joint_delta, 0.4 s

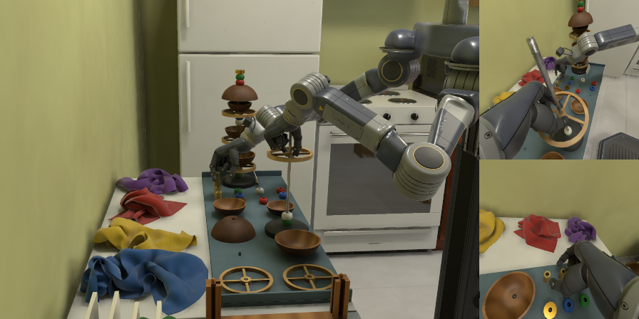R joints 44 59 -86 82 27 -57 86, 630 -180 90, 22 36 -91, 86 -51 0, 17, tips 15 24 124, 15 69 125, 7 43 75, -10 40 66, -22 40 59. L joints 41 66 -65 94 87 -77 8, 471 54 241, -30 -30 -90, -71 71 0, 9, tips 17 -29 125, 15 -62 126, 7 -45 65, -10 -42 58, -22 -41 52. Torso joints 622. Base. Camera 747 1347 601, -11 -95 -28, -99 11 1

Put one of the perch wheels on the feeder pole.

R500501501500501499500500t500500500i500501500m500500500r500500500l500500500 L534384414470425576406491t501486496i502514495m500500499r500499499l500499499 T499
